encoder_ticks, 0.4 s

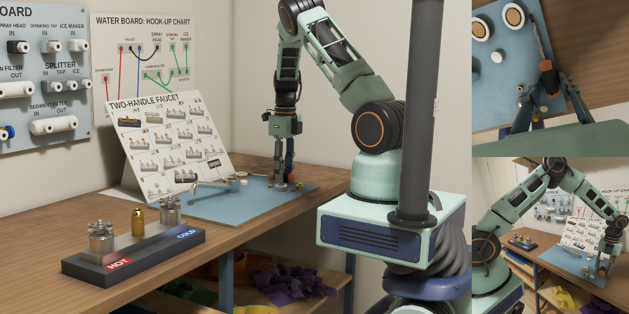R joints 17 45 -31 90 27 53 -56, 462 -340 33, 0 0 -100, -1 -100 0, 44. Torso joints 272. Base. Camera -403 1182 467, 55 -81 -21, -82 -57 1
2245,2558,1701,3070,2350,2648,1409,44,272,0,0,2048

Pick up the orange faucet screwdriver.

2245,2557,1701,3071,2350,2646,1408,4,272,0,0,2048
